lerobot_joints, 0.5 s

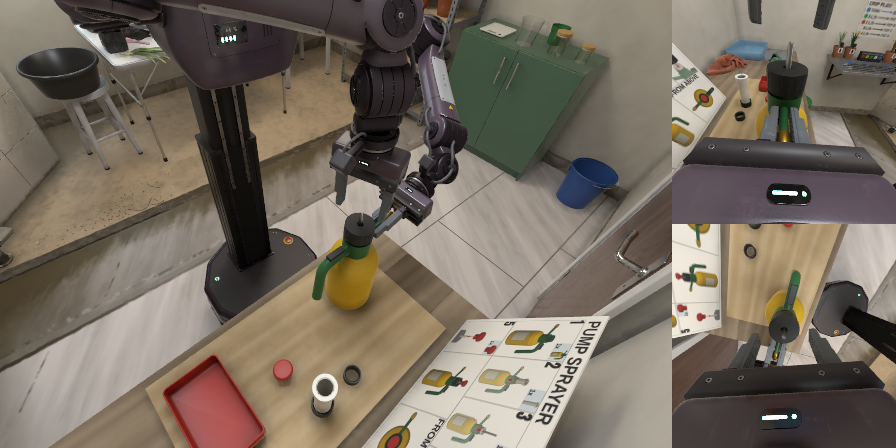R joints 110 7 -109 77 -79 21 44, 533 -13 318, 2 -2 -100, -91 -41 -1, 70. L joints 52 47 -78 83 -25 41 -138, 527 44 212, 8 -97 -25, -100 -8 0, 16. Torso joints 885. Base. Camera 801 -316 729, -48 44 -76, 62 78 7
{"right_j1.pos": 110.2, "right_j2.pos": 7.2, "right_j3.pos": -109.3, "right_j4.pos": 76.7, "right_j5.pos": -78.9, "right_j6.pos": 21.4, "right_j7.pos": 44.1, "right_grip.pos": 64, "left_j1.pos": 52.2, "left_j2.pos": 47.4, "left_j3.pos": -77.6, "left_j4.pos": 83.2, "left_j5.pos": -25.0, "left_j6.pos": 40.5, "left_j7.pos": -137.9, "left_grip.pos": 14, "t1.pos": 884.6, "forward.pos": 0.0, "left.pos": 0.0, "turn_left.pos": 0.0}

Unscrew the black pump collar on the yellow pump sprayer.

{"right_j1.pos": 111.6, "right_j2.pos": 5.1, "right_j3.pos": -112.2, "right_j4.pos": 76.0, "right_j5.pos": -75.9, "right_j6.pos": 25.3, "right_j7.pos": 47.1, "right_grip.pos": 64, "left_j1.pos": 52.2, "left_j2.pos": 47.3, "left_j3.pos": -77.8, "left_j4.pos": 83.0, "left_j5.pos": -25.0, "left_j6.pos": 40.6, "left_j7.pos": -138.0, "left_grip.pos": 0, "t1.pos": 886.1, "forward.pos": 0.0, "left.pos": 0.1, "turn_left.pos": 0.0}
